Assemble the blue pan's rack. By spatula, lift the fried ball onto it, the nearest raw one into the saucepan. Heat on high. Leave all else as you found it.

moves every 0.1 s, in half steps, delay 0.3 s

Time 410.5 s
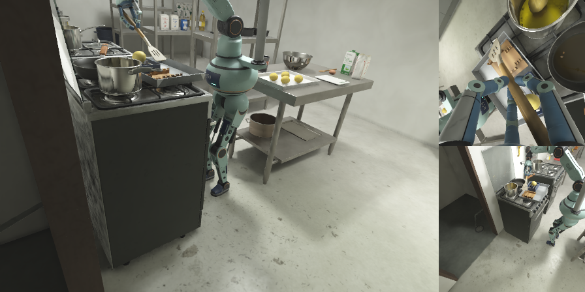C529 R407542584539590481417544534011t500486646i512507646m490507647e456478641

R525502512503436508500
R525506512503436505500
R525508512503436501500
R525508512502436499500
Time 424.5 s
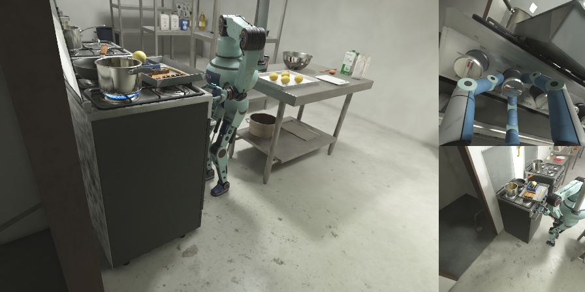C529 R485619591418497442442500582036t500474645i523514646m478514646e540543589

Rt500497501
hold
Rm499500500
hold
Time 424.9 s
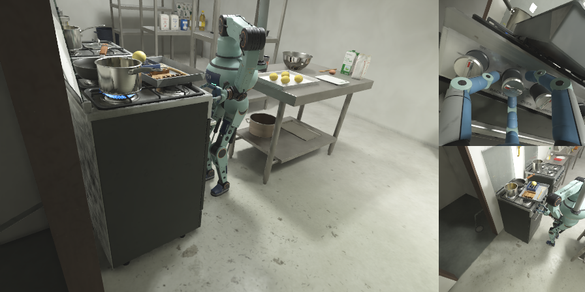C529 R485619591418497442442500582053t500466646i530518646m471517646e540543589

hold
R507500503
R513498508
R523496513
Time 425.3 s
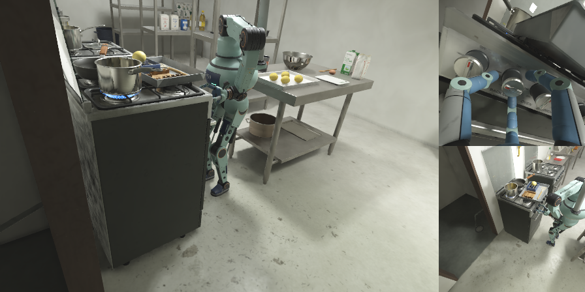C529 R485619591418497442442500582054t500465646i530518647m470518646e540543589

R534496516
R543490510500504500500
R543484503
R535484498500504500500
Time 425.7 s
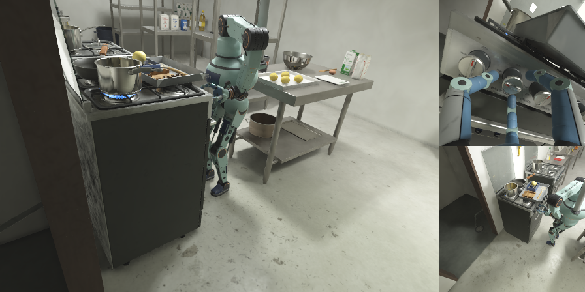C529 R488618593418497442442500582054t500465646i530517647m470518646e548543591

R522490497500504500500
R511496498
R503498498
hold
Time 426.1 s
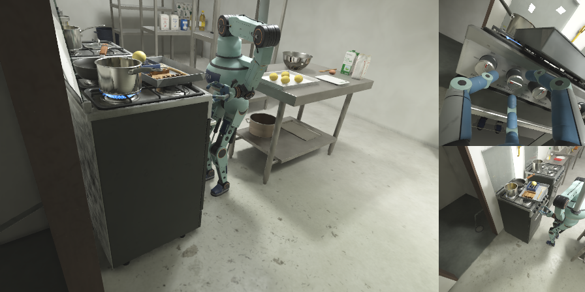C529 R496615594417497444444500583054t500465646i530517647m470518646e558537596

hold
hold
hold
hold
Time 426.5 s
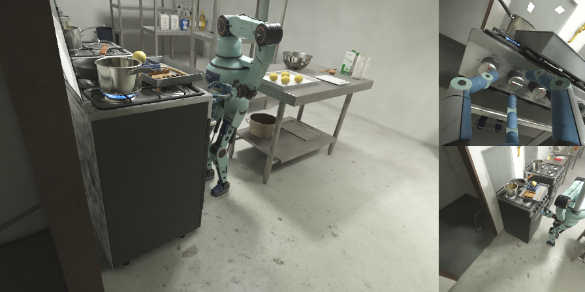C529 R497615593417497445445500583054t500465646i530517647m470518646e559537596

hold
hold
hold
hold
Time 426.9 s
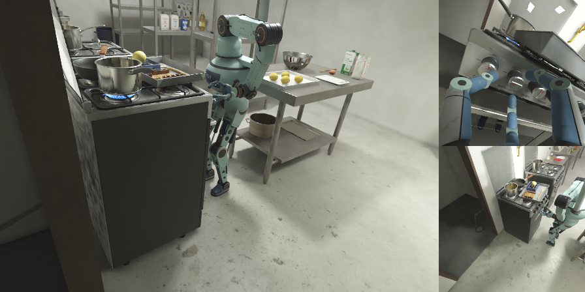C529 R497615593417497445445500583054t500465646i530517647m470518646e559537596

hold
hold
hold
hold
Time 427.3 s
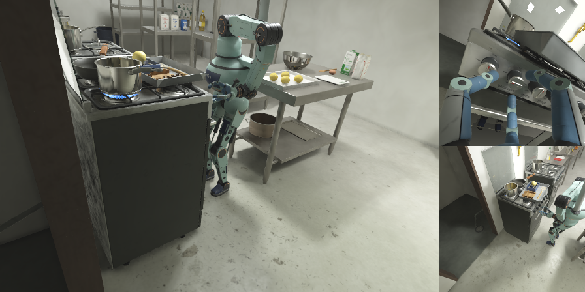C529 R497615593417497445445500583054t500465646i530517647m470518646e559537596

hold
hold
hold
hold
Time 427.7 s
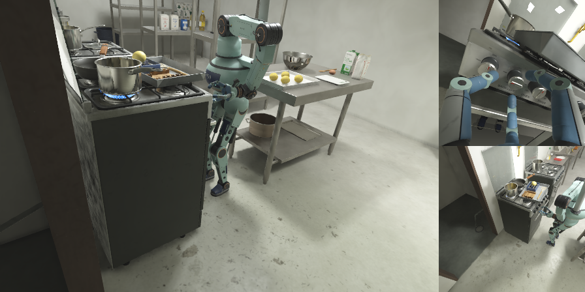C529 R497615593417497445445500583054t500465646i530517647m470518646e559537596

done
